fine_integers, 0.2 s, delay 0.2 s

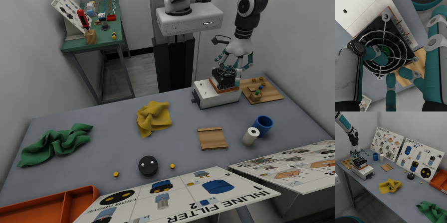R 460 146 153, 2 1 -100, -2 100 1, 28, tips 0 -22 132, 97 -32 142, 13 18 132, -13 17 132, -100 -33 140. Base. Camera 979 -234 578, -64 9 -76, 20 98 -6
45953,14580,15323,-240,31263,100,2785,0,-2212,13197,9739,-3153,14165,1262,1772,13196,-1320,1747,13232,-9959,-3268,14013,0,0,0

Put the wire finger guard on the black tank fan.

45935,14549,14784,-239,31268,89,2539,0,-1972,13044,9939,-3253,13965,1388,1656,13095,-1416,1646,13129,-10058,-3268,13913,19,-12,-2
